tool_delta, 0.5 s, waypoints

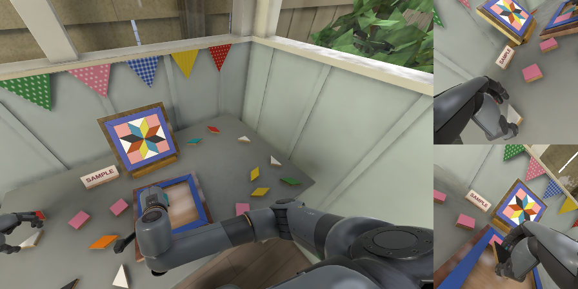R -220 555 271, -11 96 27, -40 -29 87, 32, tips 17 20 123, 26 69 124, 6 69 125, -13 42 60. L -614 579 178, 0 100 0, -10 0 -99, 54, tips 17 -11 123, 27 -82 125, 6 -82 125, -13 -40 67. Base. Camera 625, 0 69 72, 100 0 0

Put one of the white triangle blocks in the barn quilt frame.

R501500522501499501485t501504499i500498500m500499500r500500500 L500500500500500502499t500500500i500500500m500500500r500500499 B500500500
